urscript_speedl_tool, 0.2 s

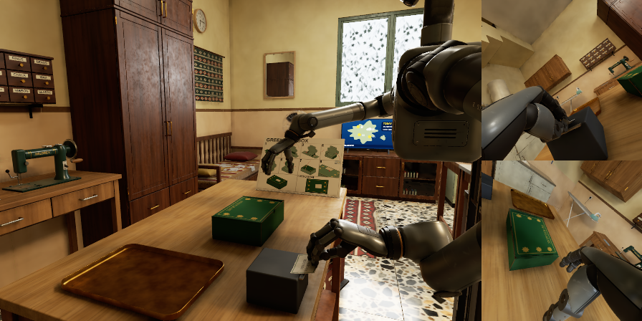R 154 234 1219, -2 100 -1, -95 -3 -31, 85, tips 17 -4 124, 28 98 125, 6 98 125, -17 98 121. L 160 305 620, -71 68 19, 68 73 -5, 0, tips 16 -43 122, 24 -53 124, 6 -55 125, -13 -50 121. Camera 400, 0 15 99, 100 1 0

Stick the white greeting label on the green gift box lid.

speedl(in_tool([0.000, 0.000, 0.000, 0.00, 0.00, 0.00]), a=5) # right
rq_move(30) # right
set_thumb([0.000, 0.000, 0.000]) # right
set_index([0.000, 0.000, 0.000]) # right
set_middle([0.000, 0.000, 0.000]) # right
set_ring([0.000, 0.000, 0.000]) # right
speedl(in_tool([-0.002, -0.035, 0.000, -0.11, 0.00, -0.01]), a=5) # left
rq_move(254) # left
set_thumb([0.000, 0.000, 0.000]) # left
set_index([0.000, 0.000, 0.000]) # left
set_middle([0.000, 0.000, 0.000]) # left
set_ring([0.000, 0.000, 0.000]) # left
